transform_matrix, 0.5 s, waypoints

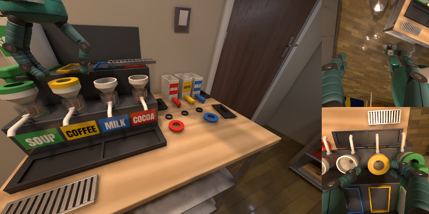R 524 -34 230, 0 1 -100, 29 96 1, 65, tips 0 -41 145, 12 40 146, -12 40 146. L 266 339 361, 0 0 -100, 0 -100 0, 126, tips 0 75 145, 12 -74 147, -12 -74 147. Base. Head -38 31. Camera 179 -55 285, 67 -52 -52, -61 -79 0
right matrix: -0.956 0.292 0.000 0.524 0.292 0.956 0.006 -0.034 0.002 0.006 -1.000 0.230; gripper: 0.065; thumb: 0.000 -0.041 0.145; index: 0.012 0.040 0.146; middle: -0.012 0.040 0.146
left matrix: 1.000 0.000 0.001 0.266 0.000 -1.000 -0.002 0.339 0.001 0.002 -1.000 0.361; gripper: 0.126; thumb: 0.000 0.075 0.145; index: 0.012 -0.074 0.147; middle: -0.012 -0.074 0.147
base: 0.000 0.000 0.000
head: -0.661 0.547

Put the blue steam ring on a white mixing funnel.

right matrix: -0.956 0.292 0.000 0.450 0.292 0.956 0.007 -0.179 0.002 0.006 -1.000 0.247; gripper: 0.070; thumb: 0.000 -0.044 0.145; index: 0.012 0.043 0.146; middle: -0.012 0.043 0.146
left matrix: 1.000 0.000 0.001 0.265 0.000 -1.000 -0.001 0.339 0.001 0.001 -1.000 0.361
